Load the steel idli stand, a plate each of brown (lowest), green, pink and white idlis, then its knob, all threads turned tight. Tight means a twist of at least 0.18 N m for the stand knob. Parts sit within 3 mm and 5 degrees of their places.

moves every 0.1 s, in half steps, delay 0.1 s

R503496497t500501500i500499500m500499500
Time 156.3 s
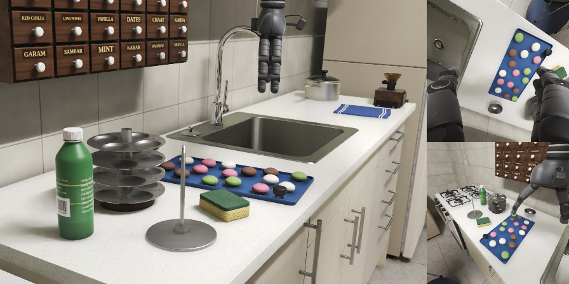C515 R536539563500600500494500400152t500408677i515590678m485590678e645433565

R500504492t500509500i500491500m500491500e494494497
R495514485t500512500i500488500m500488500e488480486
R492522479t500511499i500489499m500489499e481482488
R490522478500498500500t500508499i500490499m500490499e483498501
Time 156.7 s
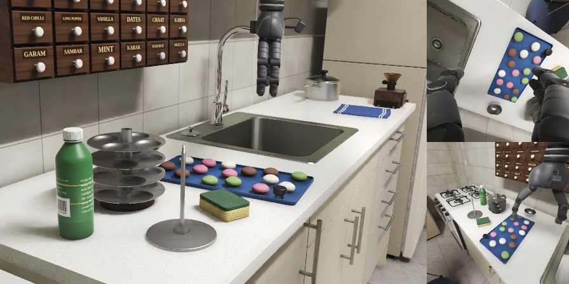C515 R535541561500600500494500400138t500419677i515579679m485579679e644431564

R495518485t500506500i500489500m500489500e489510509
Rt500506500i500488500m500488500
R503498497t500506500i500488500m500488500
Rt500507500i500488500m500488500
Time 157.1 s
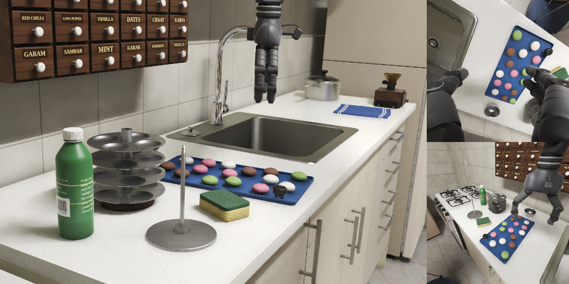C515 R534545559500600500495500400116t500427677i515565678m485565678e641430563

Rt500508500i500488500m500488500
Rt500509500i500488500m500488500
Rt500509500i500488500m500488500
R504496496t500509500i500488500m500488500
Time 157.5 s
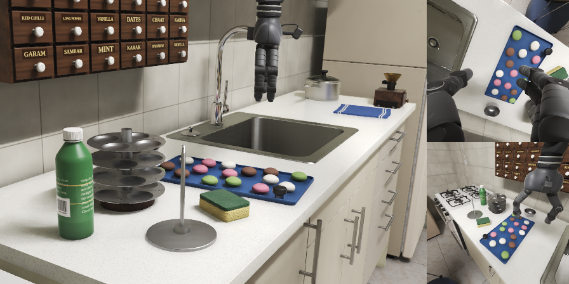C515 R534544559500600500495500400091t500437677i515551678m485551678e641430563

R503494494t500510500i500488500m500488500
Rt500510500i500488500m500488500
Rt500511500i500495500m500495500
Rt500512500i500495500m500495500
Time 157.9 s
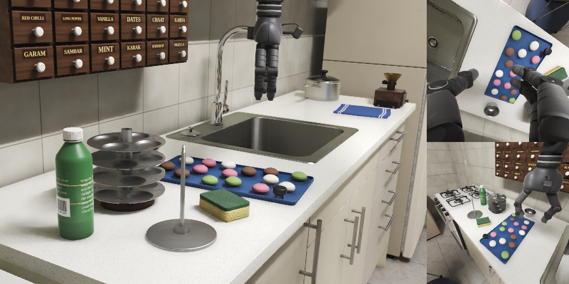C515 R534544558500600500495500400065t500449677i515537678m485537678e641430563

Rt500512500
Rt500501500i500498500m500498500
Rt500503499i500496499m500496499
R501502496t500505500i500499500m500499500
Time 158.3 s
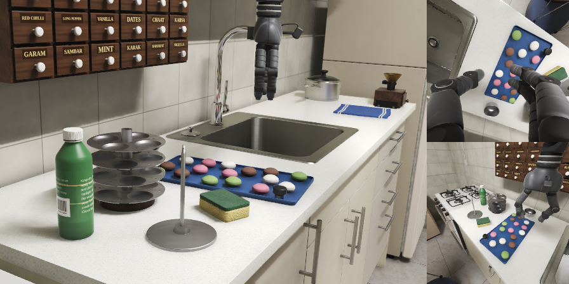C515 R534544558500600500495500400052t500459677i515534678m485534678e641430563

R498518490t500505500i500498500m500498500
R493540481501498501500t500506499i500497499m500497499
R487564472501492501500t500501500i500501500m500501500
R483582465500488500500
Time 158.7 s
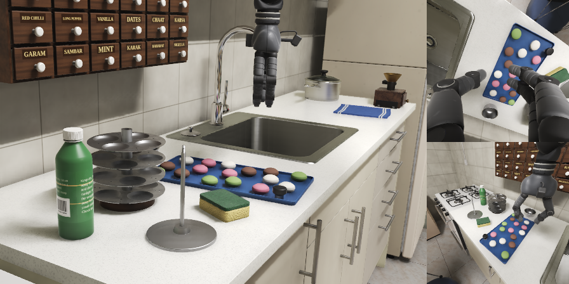C515 R533550556500600500496500400043t500465676i515531677m485531677e639432565

R482592460500486500500i500503501m500503501
R482594460499486501500
R484592461499486501500e449546529
R487586467499488501500
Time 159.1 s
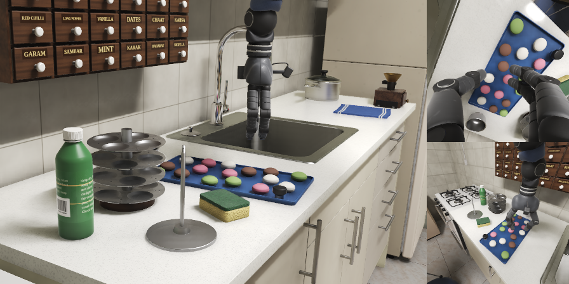C515 R528570549500600500506500400046t500465677i515533678m485533678e628441571

R490570475
R495552485500498503500
R500524492
hold
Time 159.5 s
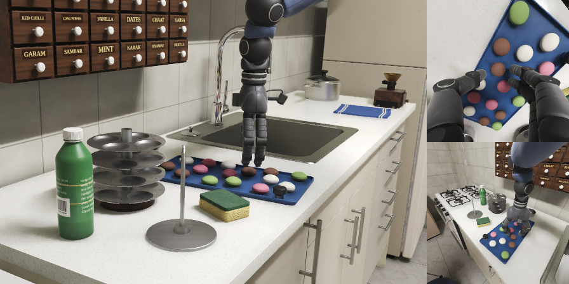C515 R526584545500600500510500400046t500465677i515533678m485533678e619448575

hold
hold
R501510499
R500524500500498500500
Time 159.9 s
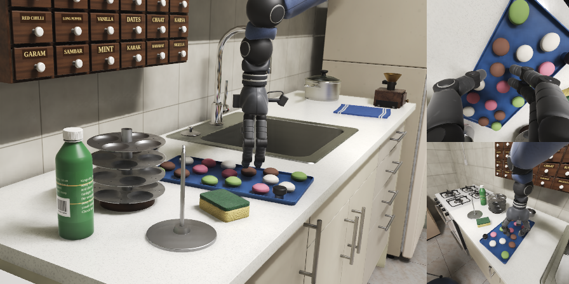C515 R526584544499600500510500400046t500465677i515533678m485533678e619448576

R503528500
R501524499
R503518497
R503512497
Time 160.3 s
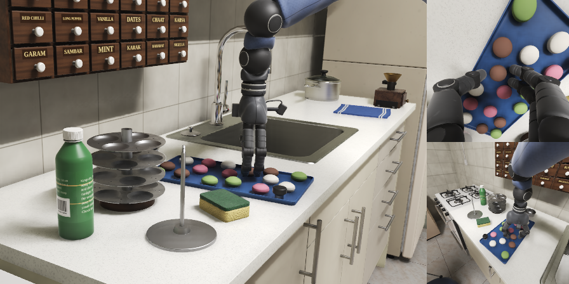C515 R526590545500600499511500401046t500465677i515533678m485533678e617452577

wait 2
R501498499
hold
Rt500504500i500496500m500495500
Rt500512500i500488500m500488500
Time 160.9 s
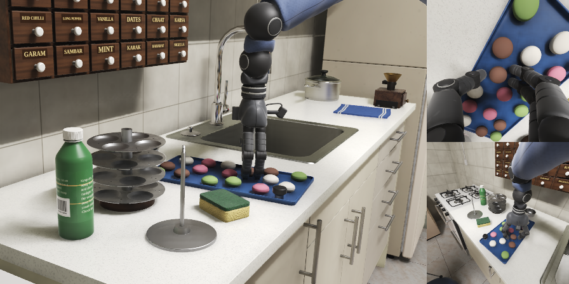C515 R526592545500600499511500401046t500465677i515533678m485533678e617453578

Rt500512500i500488500m500488500
Rt500501500i500499500m500499500
Rt500502499i500499499m500498499
Rt500506497i500497498m500496498
R501494499t500508497i500495498m500494498
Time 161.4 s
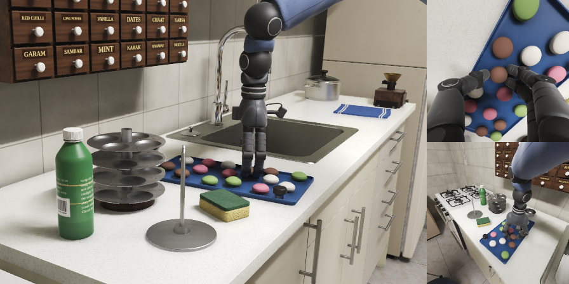C515 R526592545500600500511500401032t500472677i515526678m485526678e616453578

R501478496t500507498
R497458492t500507498i500495498m500493498
R477440474i500495499
R458434457
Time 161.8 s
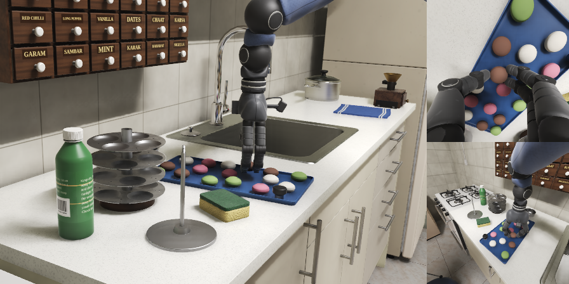C515 R525586544499600500511500401030t500473676i515525677m485526678e618451577

R443436443501498499500e442448463
R439438439e438446458
R437438438500496500500e441452458
R437438438e446458459
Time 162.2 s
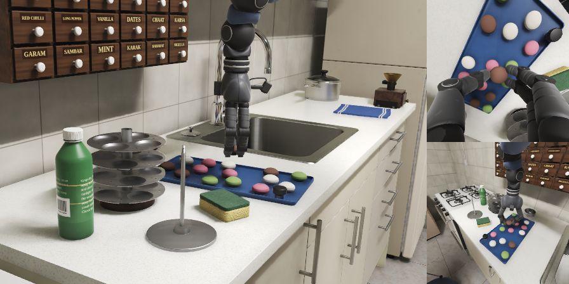C515 R513574532500600501512501401030t500473676i515525678m485526678e607439569

R437442438499498501500e444460457
R436444437499498501500
R433444437499498501500
R433446434499496501500
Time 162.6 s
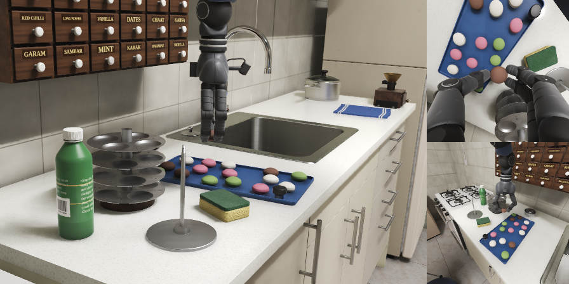C515 R500562520500600501514501401030t500473676i515525678m485526678e594429558

R433452434e439500475
R433458431499498501500e435514482
R432470433499498501500e427526485
R429478430e418532483
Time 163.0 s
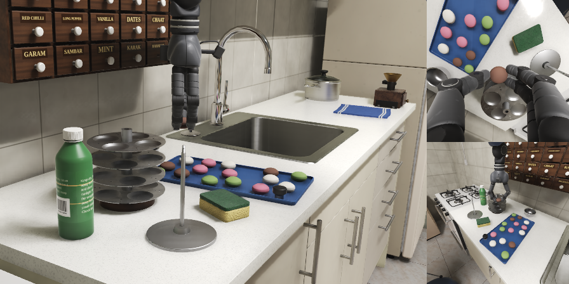C515 R485553506500600500516500401030t500473676i515525678m485526678e581426550

R434494432500498500500e419538486
R445508442e426542490
R464522462e445548504
R485528481e468542514
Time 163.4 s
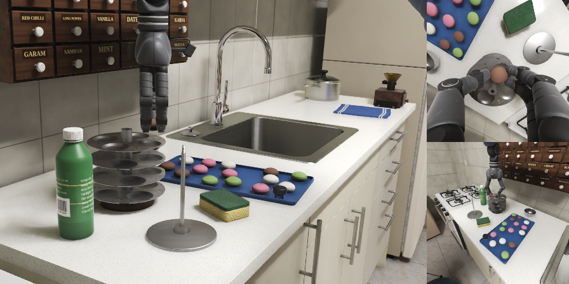C515 R471553494500600501517501401030t500473676i515525678m485526678e564432546

R497526494
R503518497
R503508497
R503500497499498501500
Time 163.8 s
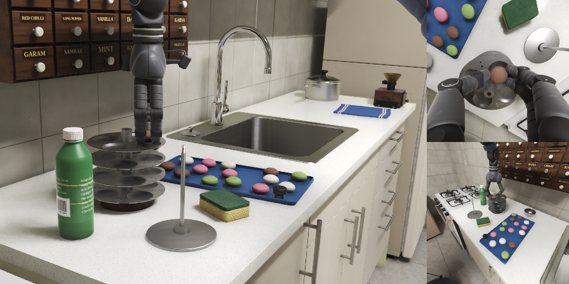C515 R470559493500600500517500401030t500473676i515525678m485526678e560437547

hold
hold
R501498499
hold
Rt500503499i500497499m500497499
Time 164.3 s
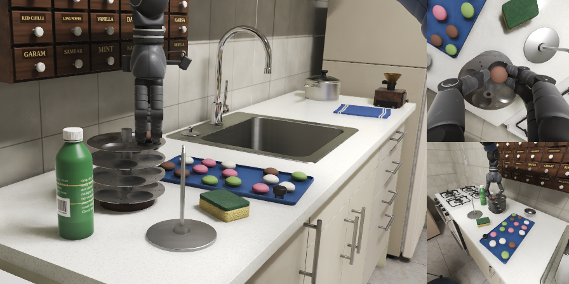C515 R470559493500600500518500402030t500473676i515525678m485526678e560437548

Rt500501500i500499500m500499500
Rt500499500i500502500m500502500
Rt500497500i500503500m500503500
Rt500496500i500504500m500504500
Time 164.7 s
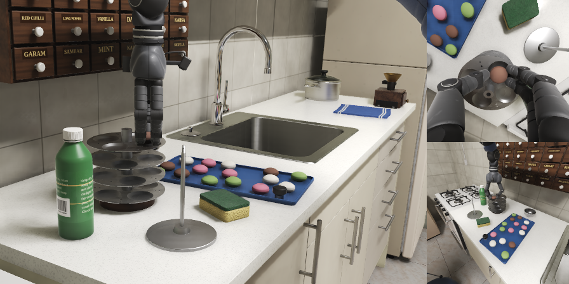C515 R470559493500600500518500402033t500471676i515527678m485527678e560437548

hold
Ri500503500m500503500
Rt500499500
R503486497t500499500
R503468497i500501500
